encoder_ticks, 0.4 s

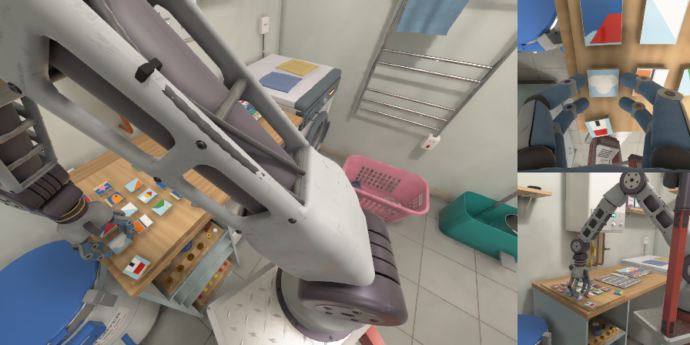R joints -45 35 110 -1 36 112, 667 371 846, 0 -1 -100, 40 -92 1, 42, tips 18 -29 147, 18 29 147, -18 29 147, -18 -29 147. Torso joints 376. Base. Camera 290 148 1345, 56 -35 -75, -53 -85 0
1536,2447,3294,2041,2452,3321,42,18,-29,147,18,29,147,-18,29,147,-18,-29,147,376,0,0,2048

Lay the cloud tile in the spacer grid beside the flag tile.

1535,2462,3296,2040,2435,3322,33,18,-27,146,18,27,146,-18,25,147,-18,-26,147,376,0,0,2048
